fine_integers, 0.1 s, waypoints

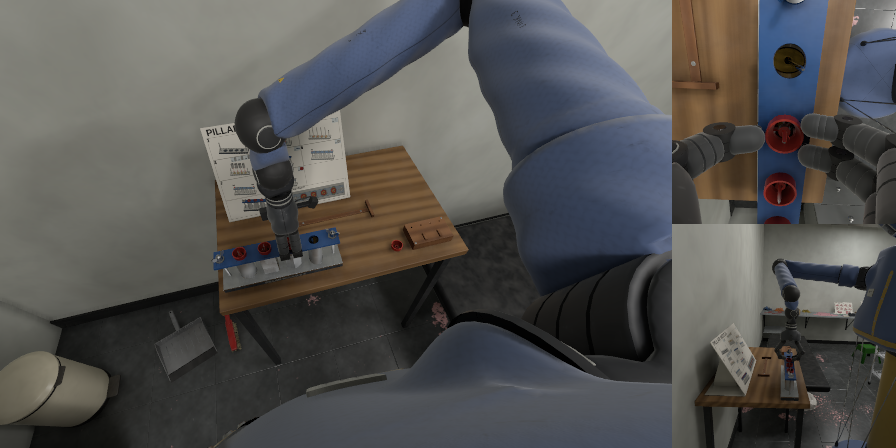R 567 -79 120, 0 1 -100, -99 14 0, 30, tips 0 -29 159, 15 24 160, -15 24 160. Head -22 53. Camera 126 -33 784, 55 -22 -81, -38 -92 0
56711,-7890,12015,-20543,23686,46,3002,0,-2860,15908,1517,2380,16019,-1517,2403,16036,-3905,9318

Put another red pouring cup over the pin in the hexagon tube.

56760,-7944,13632,-20543,23688,36,4384,0,-3466,15908,1517,3220,16023,-1517,3245,16037,-3878,9218
